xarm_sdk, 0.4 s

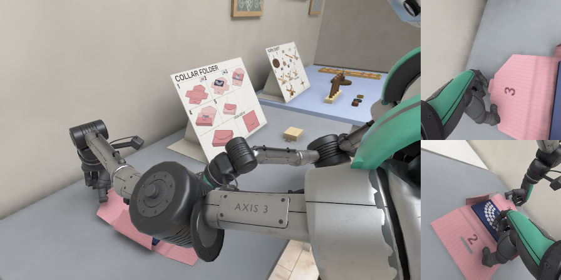R 456 106 829, 10 6 -99, 86 49 12, 38, tips 15 11 113, 15 83 114, 6 44 74, -10 41 66, -22 39 60. L 682 172 827, -16 24 -96, -76 59 28, 29, tips 16 -16 107, 16 -77 107, 7 -44 74, -10 -40 66, -22 -39 60. Base. Camera 134 456 1289, 51 -73 -46, -81 -58 1
right.set_servo_cartesian([456.5, 106.2, 829.2, 173.3, -0.1, 119.5])
right.set_gripper_position(333)
right.move_thumb(15.1, 10.9, 113.1)
right.move_index(15.0, 83.3, 114.4)
right.move_middle(5.8, 43.8, 74.4)
right.move_ring(-9.9, 40.6, 65.9)
right.move_little(-21.6, 39.3, 59.6)
left.set_servo_cartesian([682.0, 172.4, 827.2, 164.0, 5.2, -129.7])
left.set_gripper_position(260)
left.move_thumb(15.8, -16.1, 106.9)
left.move_index(16.1, -77.4, 107.1)
left.move_middle(6.5, -43.6, 73.8)
left.move_ring(-9.9, -40.1, 65.9)
left.move_little(-21.6, -39.1, 59.5)
base.move(0.0, 0.0, 0.0)

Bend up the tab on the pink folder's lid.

right.set_servo_cartesian([456.8, 105.3, 822.8, 174.0, 0.0, 119.4])
right.set_gripper_position(336)
right.move_thumb(15.2, 11.0, 113.3)
right.move_index(14.7, 85.3, 114.9)
right.move_middle(6.3, 43.8, 74.2)
right.move_ring(-9.5, 40.4, 65.7)
right.move_little(-21.2, 39.5, 59.7)
left.set_servo_cartesian([674.0, 172.1, 825.7, 164.4, 5.0, -129.7])
left.set_gripper_position(257)
left.move_thumb(15.9, -15.8, 107.4)
left.move_index(16.1, -77.5, 107.1)
left.move_middle(6.5, -43.6, 73.9)
left.move_ring(-10.4, -40.2, 65.3)
left.move_little(-20.7, -38.8, 59.5)
base.move(0.0, 0.1, 0.0)
